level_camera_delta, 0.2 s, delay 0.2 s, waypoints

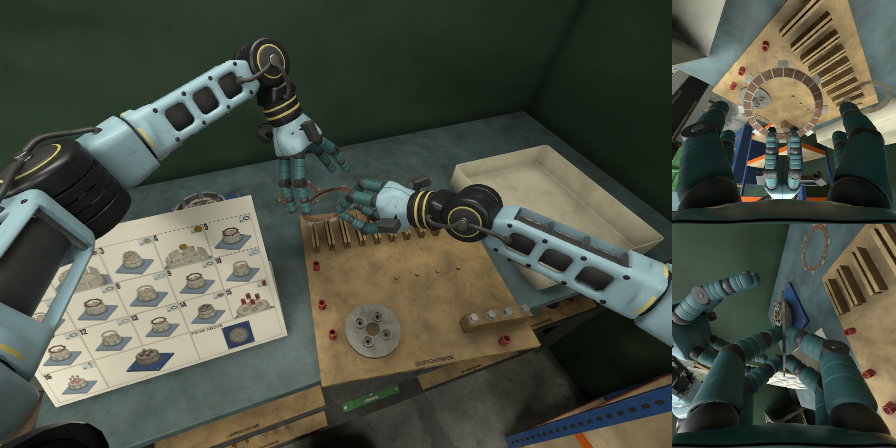R 23 425 404, -76 44 48, 37 90 -23, 0, tips 19 -6 130, 19 6 131, -19 6 130, -19 -6 130. L -32 407 440, 37 90 -23, 53 0 85, 112, tips 19 66 131, 19 -66 131, -19 -66 131, -19 66 131. Base. Head 10 50. Camera 645, 0 76 65, 100 0 0

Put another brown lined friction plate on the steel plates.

R501500499500500500500t500522487i500466475m500469478r500531478 L503507497500500500500i500500500m500501500r500499500 B500500500 E501500
